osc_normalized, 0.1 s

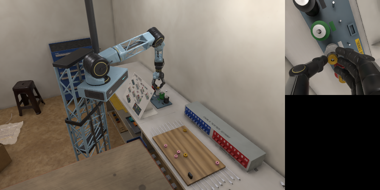R 267 741 114, -1 0 -100, -95 -31 1, 24, tips 0 -24 176, 30 16 176, 0 23 178, -30 16 176. Base. Camera 759 -1016 1156, -30 79 -53, 94 34 -2

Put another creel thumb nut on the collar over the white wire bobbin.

[-0.002, 0.002, 0.001, 0.000, -0.001, -0.287, 0.88, 0.000, 0.000, 0.000, 0.000, 0.000, 0.000, 0.000, 0.000, 0.000, 0.000, 0.000, 0.000, 0.000, 0.000, 0.000]
